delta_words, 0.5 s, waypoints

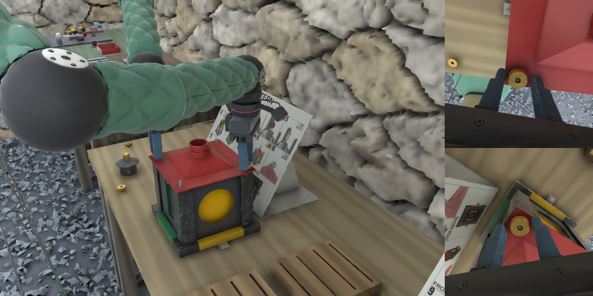R 39 462 888, 0 100 -1, -29 -1 -96, 36. L -185 463 961, 0 100 0, 35 0 -94, 36. Camera 660, -2 43 90, 100 4 0

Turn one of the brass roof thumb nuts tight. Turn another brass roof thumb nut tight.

R up 1 ccw 59 L away 1 ccw 59
